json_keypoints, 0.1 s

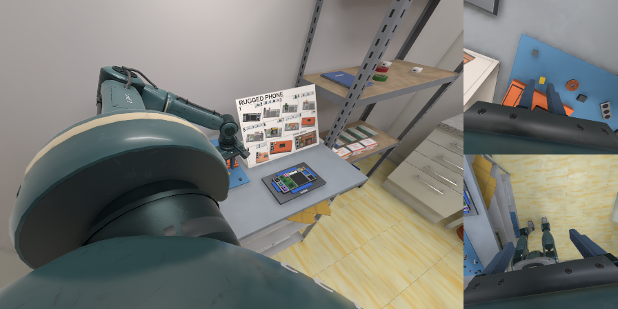R 328 -130 370, 0 0 -100, 0 -100 0, 110. L 312 482 44, 0 0 -100, -100 -1 0, 24. Base. Head 58 43. Camera 73 70 563, 39 62 -68, 85 -53 0
{"right": {"points": [327.9, -130.0, 489.7, 327.9, -65.0, 369.7, 327.9, -195.0, 369.7]}, "left": {"points": [311.8, 481.5, 164.5, 290.3, 481.5, 44.4, 334.3, 482.2, 44.6]}, "base": [0.0, 0.0, 0.000], "head": [1.015, 0.749]}

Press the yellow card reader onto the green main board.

{"right": {"points": [327.9, -130.0, 489.6, 327.9, -65.0, 369.6, 327.9, -195.0, 369.6]}, "left": {"points": [310.4, 481.2, 158.5, 288.9, 481.4, 38.4, 332.9, 481.6, 38.6]}, "base": [-0.1, 0.0, 0.000]}
